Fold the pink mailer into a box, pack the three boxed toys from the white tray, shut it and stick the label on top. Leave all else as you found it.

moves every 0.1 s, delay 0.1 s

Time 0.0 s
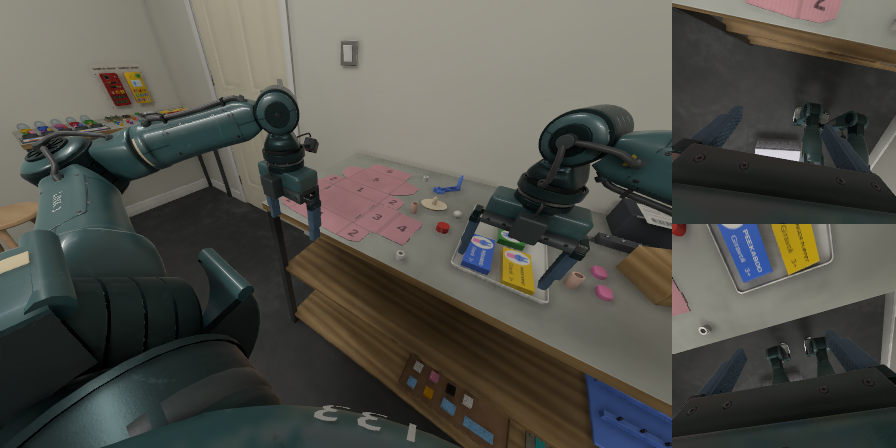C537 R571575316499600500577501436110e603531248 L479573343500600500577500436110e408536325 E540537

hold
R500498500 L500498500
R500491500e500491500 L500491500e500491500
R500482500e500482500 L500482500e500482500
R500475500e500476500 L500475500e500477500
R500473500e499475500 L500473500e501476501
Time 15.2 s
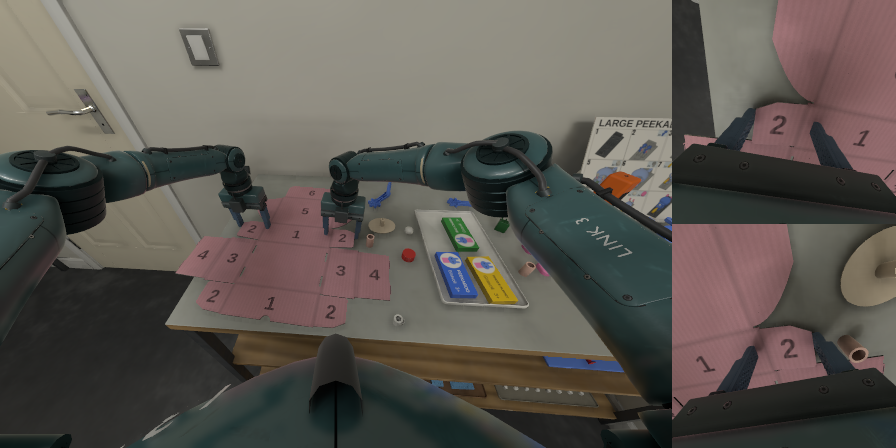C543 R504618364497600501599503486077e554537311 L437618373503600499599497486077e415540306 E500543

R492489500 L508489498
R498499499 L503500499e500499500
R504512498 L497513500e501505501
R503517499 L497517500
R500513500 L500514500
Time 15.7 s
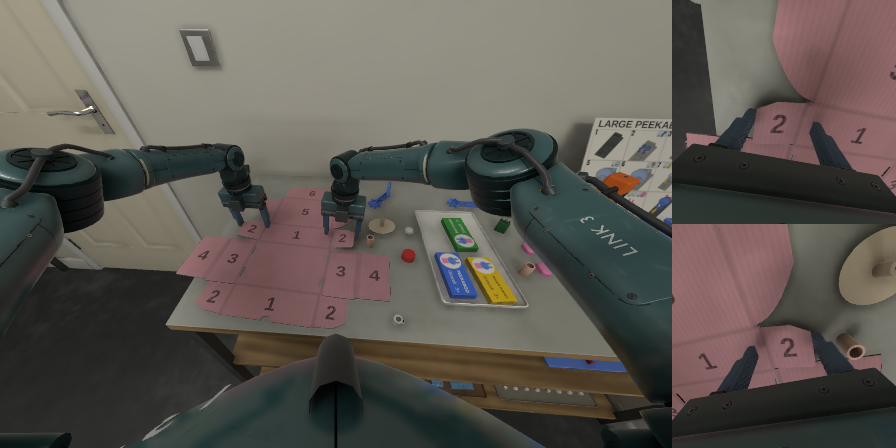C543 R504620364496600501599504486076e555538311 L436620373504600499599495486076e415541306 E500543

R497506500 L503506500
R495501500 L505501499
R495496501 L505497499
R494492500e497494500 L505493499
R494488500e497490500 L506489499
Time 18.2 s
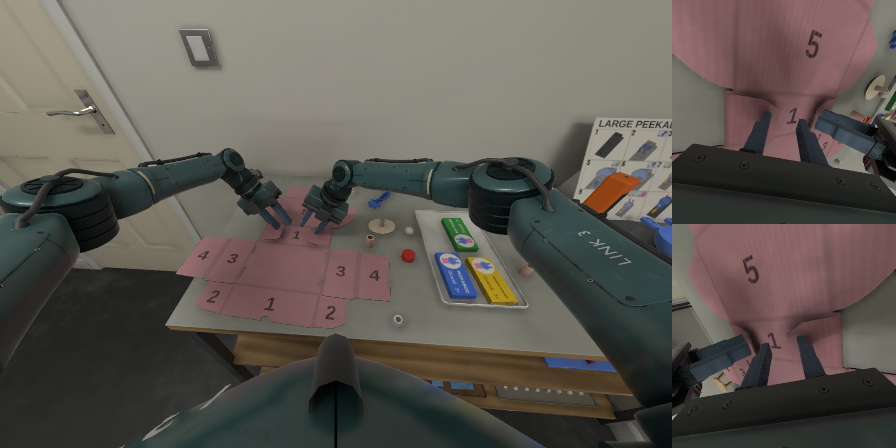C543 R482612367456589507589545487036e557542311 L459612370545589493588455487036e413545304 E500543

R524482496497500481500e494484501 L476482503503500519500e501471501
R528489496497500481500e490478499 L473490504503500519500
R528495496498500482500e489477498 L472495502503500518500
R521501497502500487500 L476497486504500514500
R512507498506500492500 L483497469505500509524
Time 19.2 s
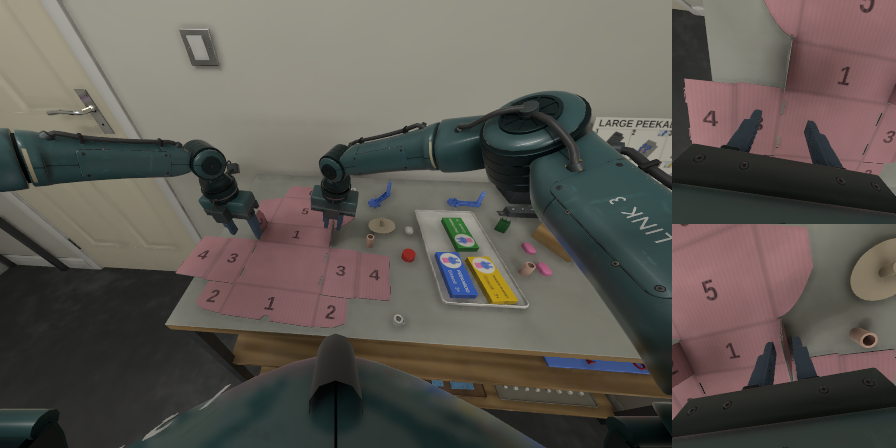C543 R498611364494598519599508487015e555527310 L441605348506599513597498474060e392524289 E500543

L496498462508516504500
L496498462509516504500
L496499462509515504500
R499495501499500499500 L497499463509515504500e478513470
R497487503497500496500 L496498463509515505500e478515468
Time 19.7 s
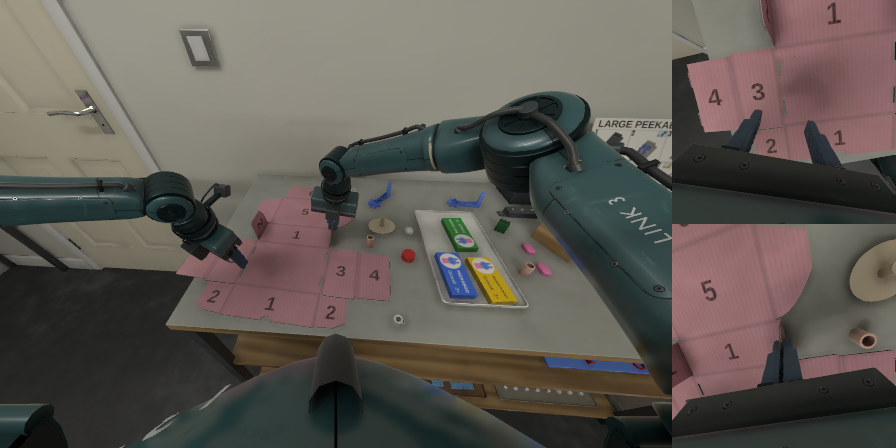C543 R498611365495598518599508487002e555527310 L439604328504596528585511449060e378528273 E500543

R496481504495500494500 L496498462509515505500
R496480503495500494500 L497498462508515504500e481516464
R497481503495500494500 L498498465503515503500e485516467
R496480504495500494500 L498498468496514503500
R497485503496500495500 L498499477494510502500
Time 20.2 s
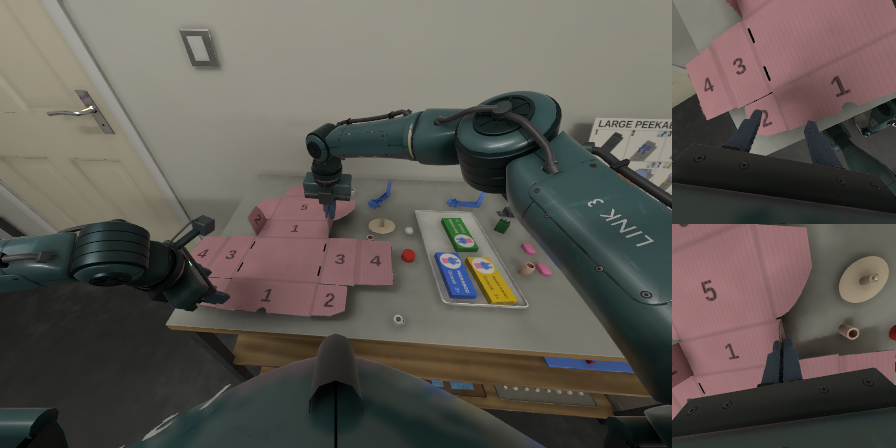C543 R496601366505599509599496487002e545528309 L438603309506594535568522430060e370535257 E500543

hold
hold
hold
L500501500500501501500
L502504501500505503500
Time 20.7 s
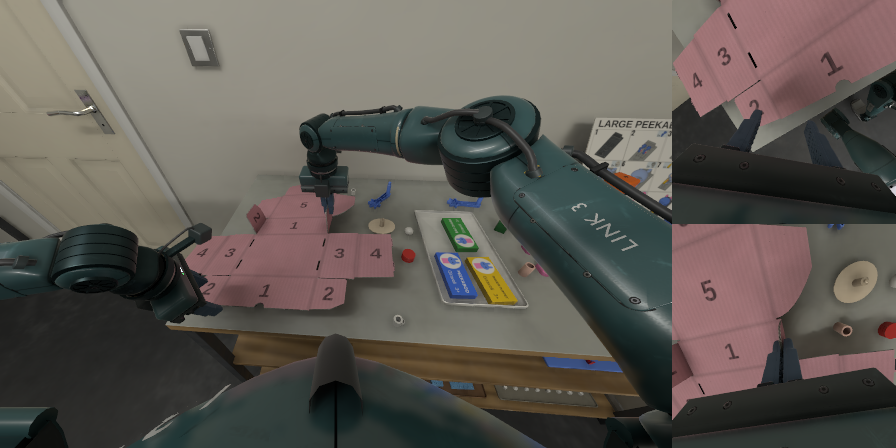C543 R496599367507599508599494487002e542528309 L438603306506595532564520426060e369536255 E500543

L503508502501511505500
L504509503503514506500
L504509502504514506500
L505509502504514505500
L505509503503515505500
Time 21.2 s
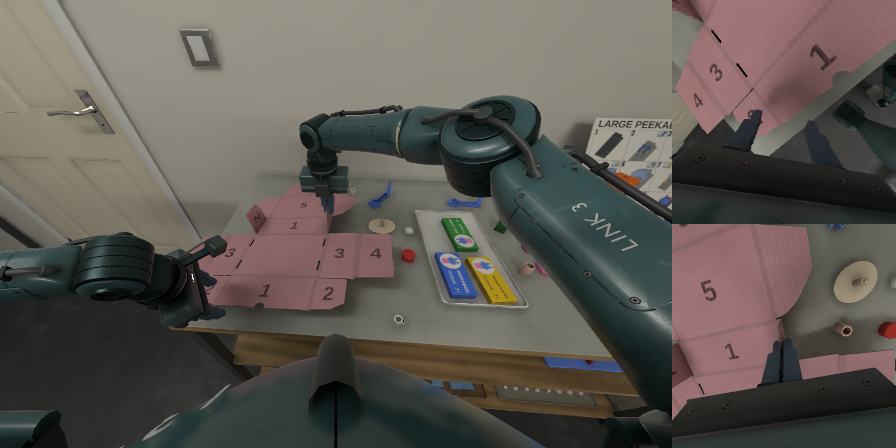C543 R496599367507599508599494487002e542528309 L440607308504594535543530415060e371536260 E500543

L505508503504515504500e502507504
L505508502505515504500
L505508502505515504500
L505508503505515504500
L505506505506512503500
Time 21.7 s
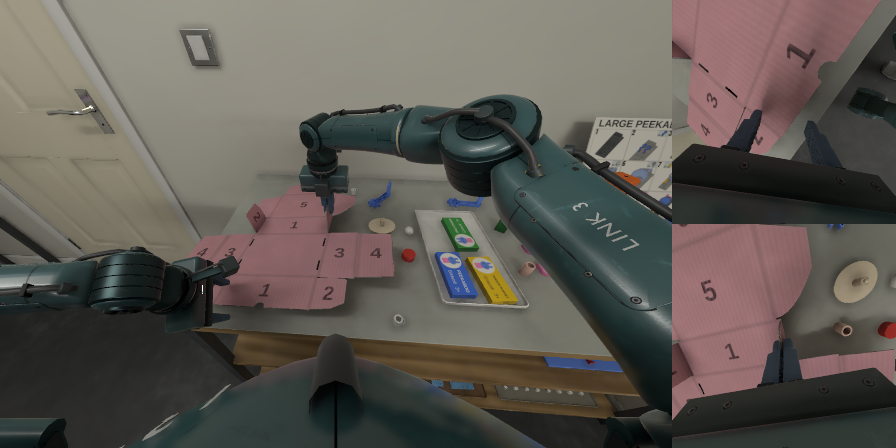C543 R496599367507599508599494487002e542528309 L442611309507591541516539409060e372538262 E500543

L504503506507509502500
L504502506507507502500e500508501
L503502506507507503500
R501504499501500502500 L503502507508507504500
R502508498503500504500 L503501509509507504500
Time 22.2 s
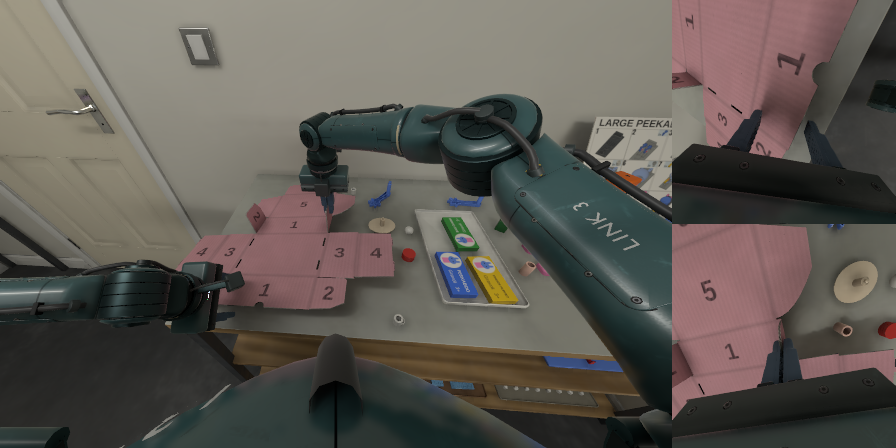C543 R496599366507599508599495487002e544527309 L444612312509586551500551414060e372540263 E500543

R504511497503500505500 L504501509510507504500
R503512497503500505500e516494501 L503501508509506503500
R503516496505500506500 L502500506506504502500
R503518494506499507531 L501500503
R502514495504499506500
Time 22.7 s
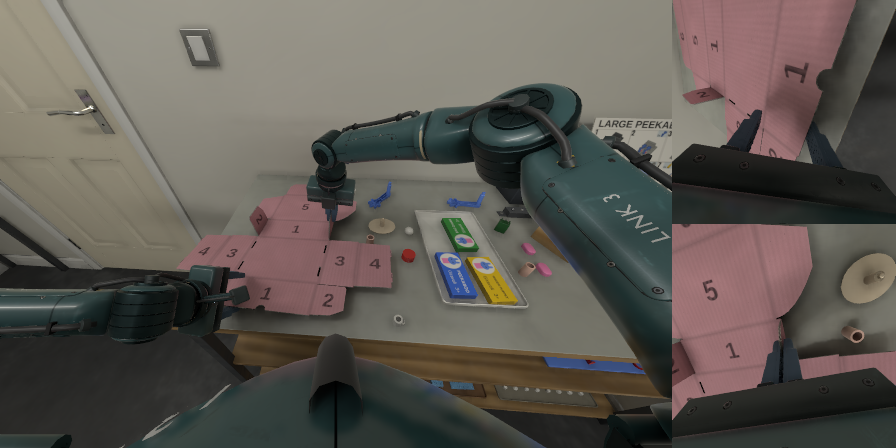C543 R498607365497598518599506486005e554525310 L445613316510579560490561421060e373542265 E500543

R501505498
hold
hold
hold
hold
hold
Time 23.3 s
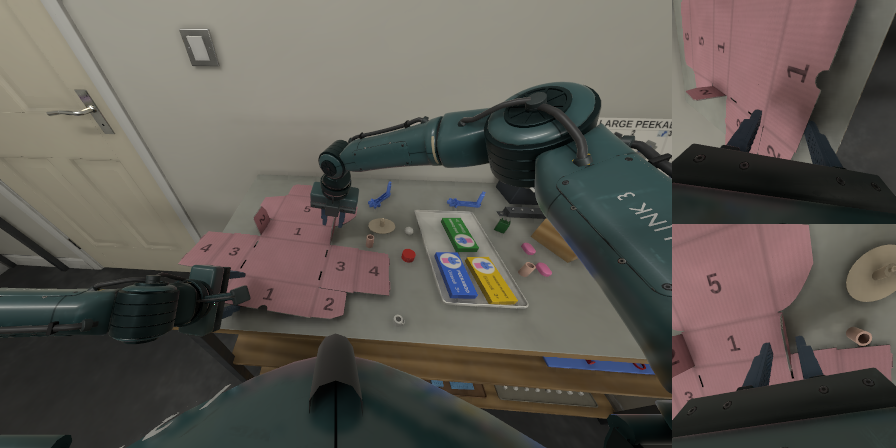C543 R498608365494598519599508487033e555525310 L445613316510579560490561421060e373542265 E500543

R499500497499500499503
R495501479493500498500
R489503461487500496540
R481506459487500495500e482502499
R474511466490500496500e476506498
R472516478e475512499
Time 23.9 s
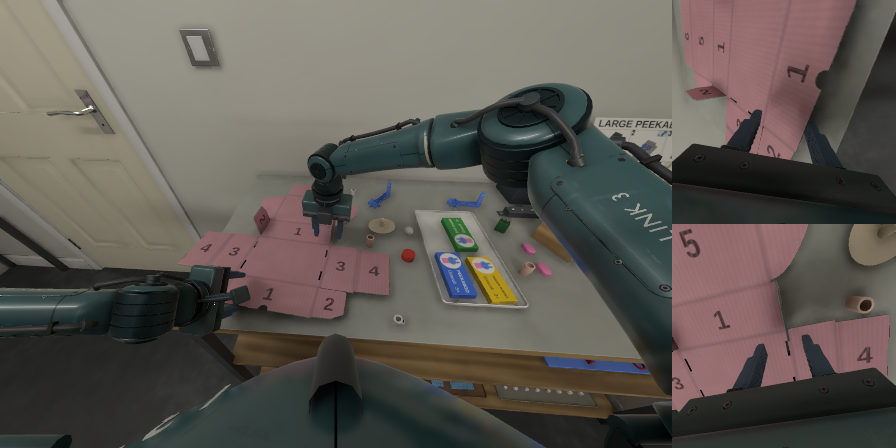C543 R492610351500600503599501486058e549526310 L445613316509579560490561421060e373542265 E500543

R476520488498500500500e478516499
R485521495e487518500
R494521499e497520501
R499518500e501516501
R500514500e498512501
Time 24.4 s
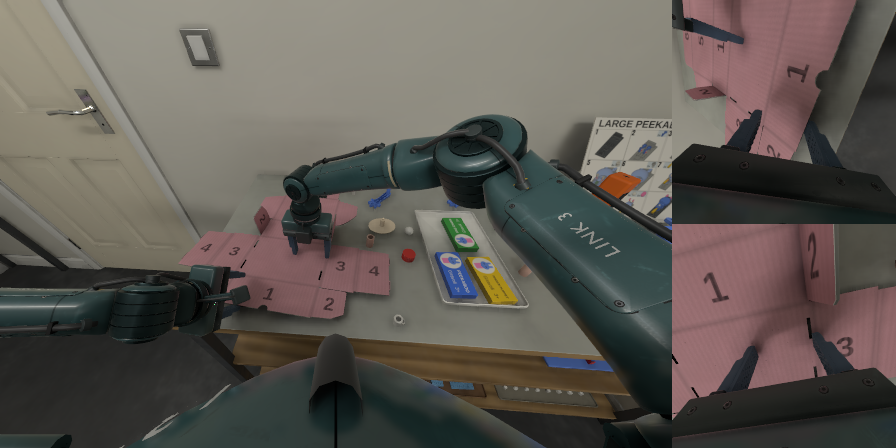C543 R484620346500600500599500486076e543535310 L445613316509579560490561421060e373542265 E500543

R501510500
hold
hold
L498492511502502500500
L497484521502503501500
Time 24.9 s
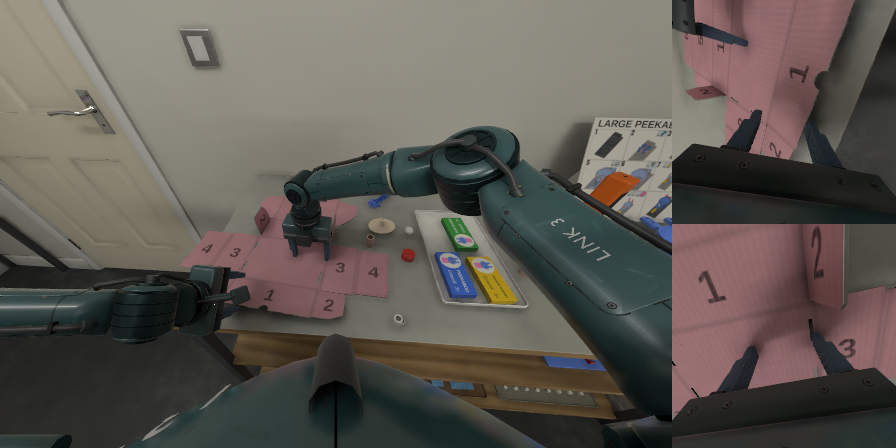C543 R483621346500600500599500486076e543536310 L445613316510579560490561421061e373542265 E500543

L499480525496502502500
R501509498 L503480524488501503500
L505482526486501503500
L506484529487500502500
L506489531489500502500
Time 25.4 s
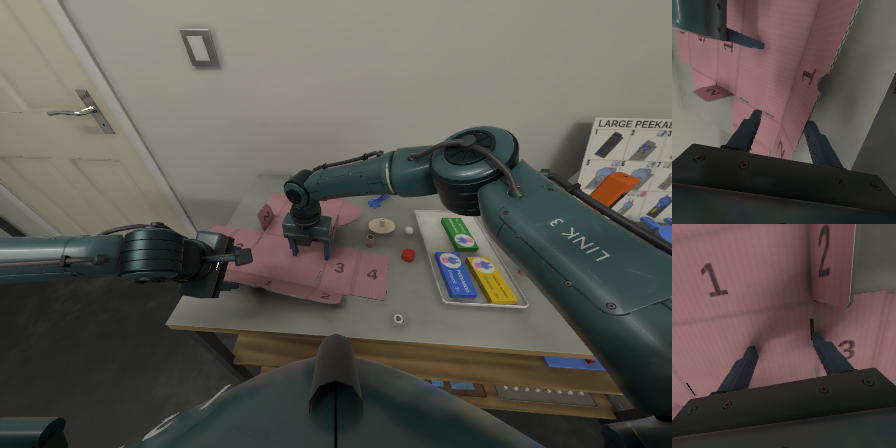C543 R483621346500600501599500485076e543536310 L446604327508588547485548413061e377533273 E500543

L507494534491500501500
L507503536491500501500
L507511535491500501500e524496529
L506518532492500502500
L505522527493500502500
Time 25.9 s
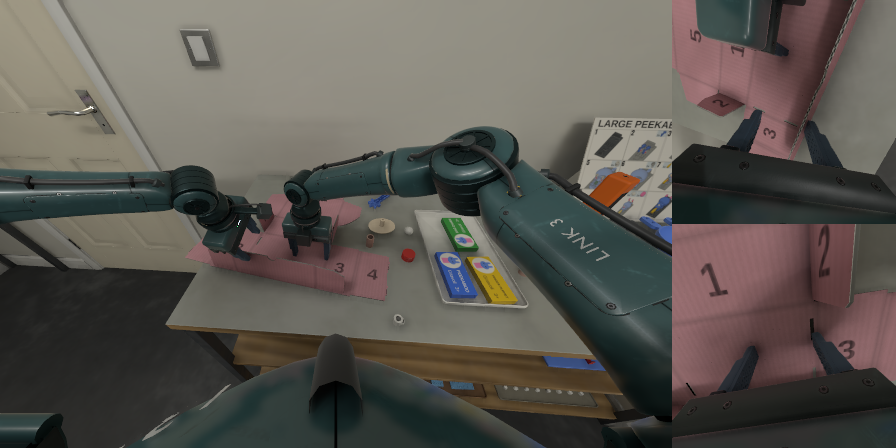C543 R483621346500600501599500485076e543536310 L449604344506595530484531406060e389530288 E500543

L503525520493500501500
L502527514494500501500
L501527509
L500530507499500501500
L499527505
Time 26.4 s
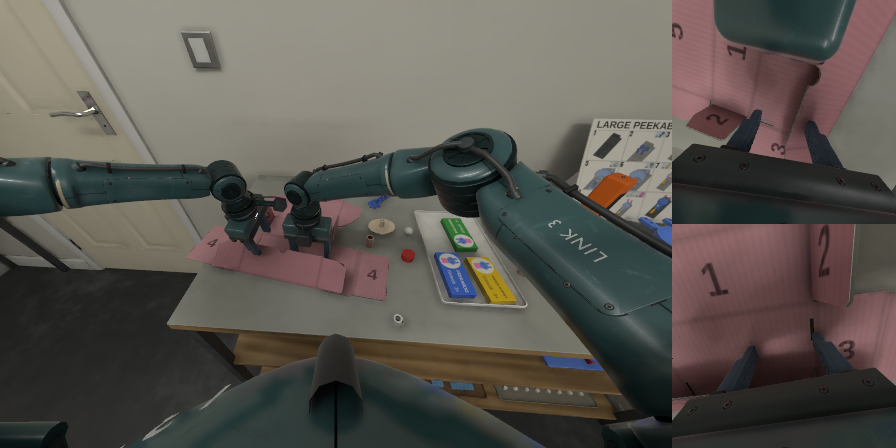C543 R483621347500600502599500485076e542537311 L450612352504598520483520404061e396534296 E500543

L499522502502499500500
L498506497505499500500
L496488490508499499500e485490486
L495476481511500498500
L494470474512500498500
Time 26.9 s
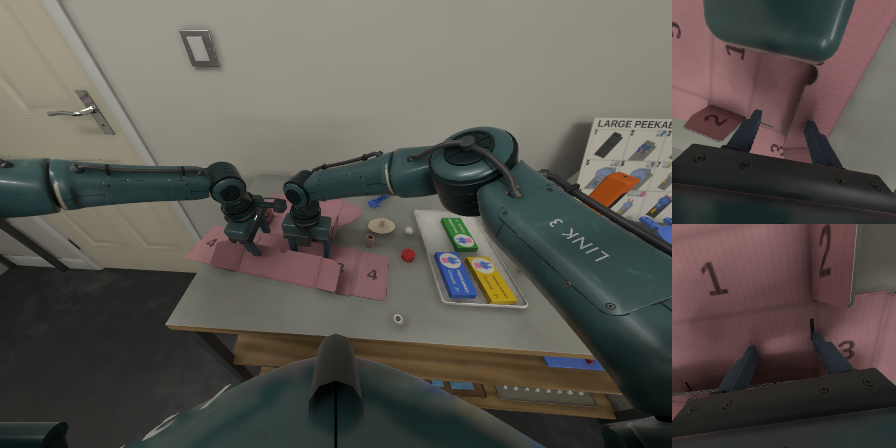C543 R483621346500600501599500486076e543536310 L449609349504597524484525404060e391530290 E500543

L494475469511500498500
L493481467509499498460
L493490471503493497460
L494497478498487496460
L494500482495484496460
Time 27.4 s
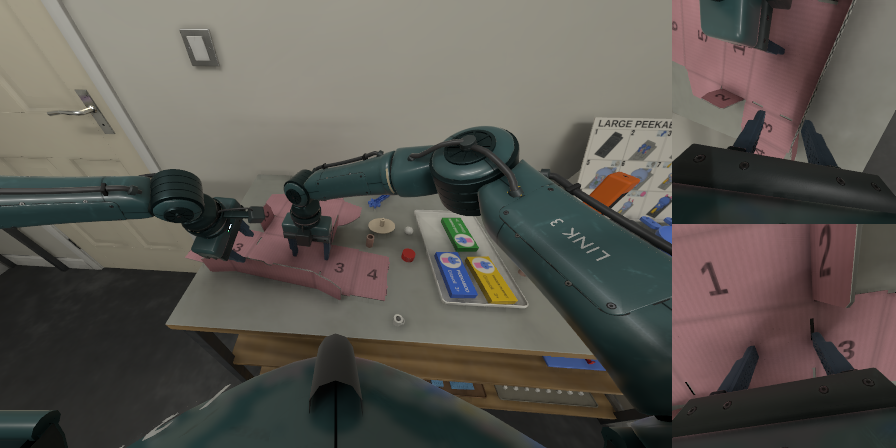C543 R483621346500600501599500486076e543536310 L446599334506593537491538408043e380530277 E500543

L494501482494483495462
L494501482494483495500e494499491
L493501483494483495500
L492501485494484496500
L491501487495484497500
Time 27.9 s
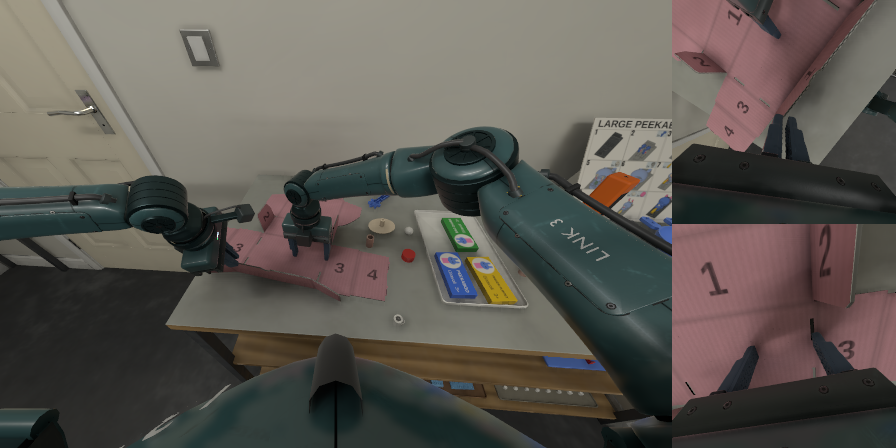C543 R483621346500600501599500486076e543536310 L443599324505595530523528407000e377530272 E500543

L491502489496483500500
L490502490496482503500
L489502492497483504500
L488502493497483504500
L488502493497483504500
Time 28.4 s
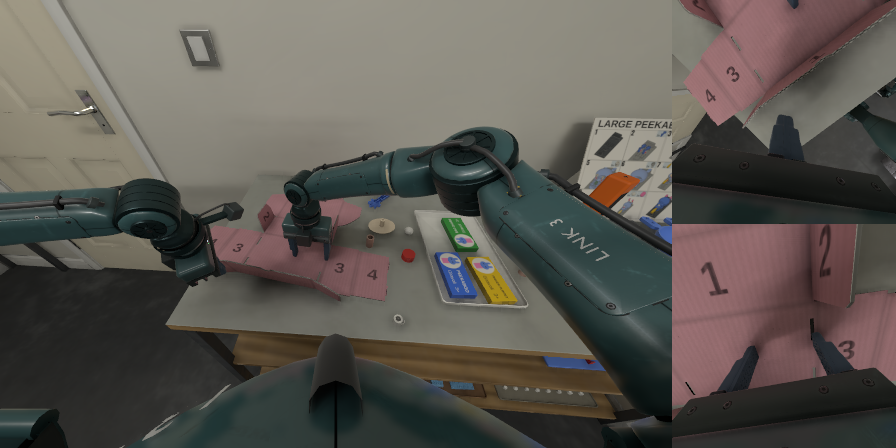C543 R483621346500600501599500486076e543536310 L438600318494597524550524417000e377531272 E500543

L488502494497483504500e503496504
L488502494497483504500
L489502494497484504500
L492502496498489503500
L497501499
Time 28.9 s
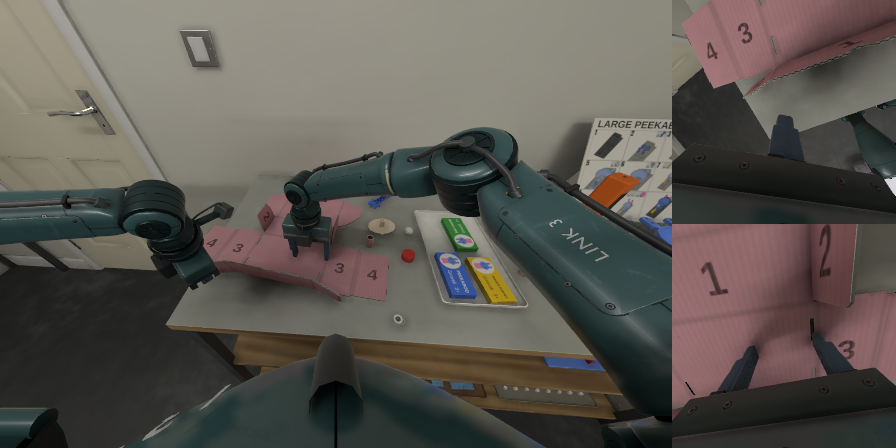C543 R483621346500600501599500486076e543536310 L432601315482597516571524434000e378530273 E500543

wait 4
L500501501
hold
hold
hold
L494509509501504499500
